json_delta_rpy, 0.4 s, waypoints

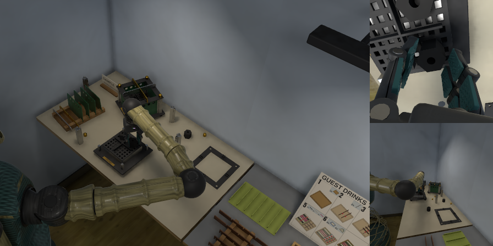R 576 -468 889, 0 0 -100, 32 -95 0, 48. Base. Camera -675 -596 2332, 69 -7 -72, -2 -100 8

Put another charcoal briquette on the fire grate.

{"arm": {"position": {"x": -21.3, "y": -39.4, "z": 39.2}, "rotation": {"roll": -0.1, "pitch": 0.1, "yaw": 0.1}, "grip": 0.53}, "base": {"forward": -0.1, "left": 0.0, "turn_left": 0.0}}
